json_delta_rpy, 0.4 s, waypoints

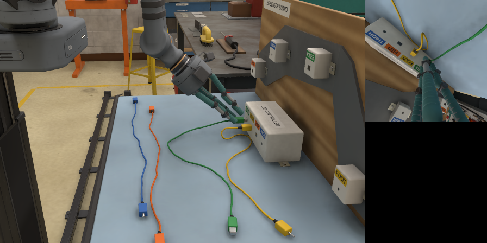R 567 86 53, 73 -5 -68, -68 4 -73, 20. Base. Camera 414 -881 460, 1 91 -40, 100 -1 0

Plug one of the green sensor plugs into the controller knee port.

{"arm": {"position": {"x": 13.4, "y": 2.3, "z": 1.1}, "rotation": {"roll": 0.1, "pitch": -0.3, "yaw": 0.2}, "grip": 0.00}, "base": {"forward": 0.0, "left": 0.3, "turn_left": 0.0}}
